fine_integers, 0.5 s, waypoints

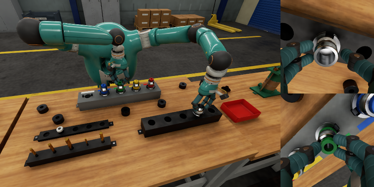R 352 10 126, 0 1 -100, -63 -78 0, 16, tips 0 -17 145, 12 17 146, -12 17 146. L 602 348 102, 0 0 -100, 23 -97 0, 40, tips 0 29 145, 12 -28 147, -12 -28 147. Base. Camera 969 -61 549, -74 22 -63, 26 96 3
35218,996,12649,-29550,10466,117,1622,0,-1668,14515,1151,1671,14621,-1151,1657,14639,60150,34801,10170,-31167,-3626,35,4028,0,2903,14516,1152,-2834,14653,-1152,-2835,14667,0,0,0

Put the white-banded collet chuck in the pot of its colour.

35207,1004,12822,-29621,10356,9,2688,0,-2263,14562,1151,2204,14592,-1152,2186,14606,60150,34794,10194,-31169,-3626,32,1493,0,2103,14512,1151,-1869,14655,-1152,-2292,14673,-12,15,0
